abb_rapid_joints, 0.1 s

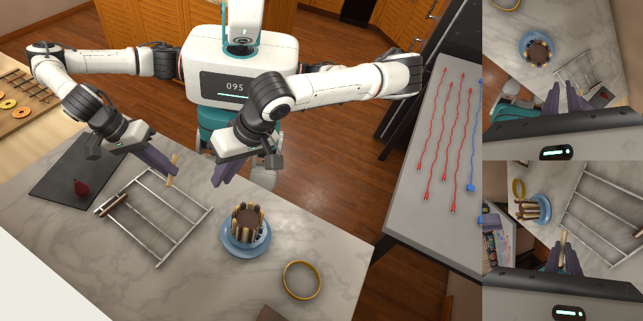R joints 111 59 -94 111 -51 74 57, 392 -127 1016, -6 57 -82, -12 -82 -56, 14. L joints 131 23 -106 85 -44 79 98, 446 21 1092, 0 -32 -95, 64 -73 25, 17. Torso joints 288. Base. Camera 812 98 1618, -63 -6 -77, -15 99 5
T_ROB_R: MoveAbsJ [111.2,59.2,-94.0,111.1,-50.5,73.9,57.2], vmax, fine, tool0;
T_ROB_R: g_MoveTo 13.7;
T_ROB_L: MoveAbsJ [130.8,23.4,-106.1,85.3,-43.7,79.3,97.6], vmax, fine, tool0;
T_ROB_L: g_MoveTo 16.7;
Set_torso [287.8];
Set_base [0.0,0.0,0.0];

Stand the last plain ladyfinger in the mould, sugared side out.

T_ROB_R: MoveAbsJ [112.2,59.2,-96.2,110.7,-47.6,68.8,79.3], vmax, fine, tool0;
T_ROB_R: g_MoveTo 9.8;
T_ROB_L: MoveAbsJ [129.3,24.6,-101.9,86.8,-44.3,78.3,87.0], vmax, fine, tool0;
Set_base [-0.1,0.0,0.0];
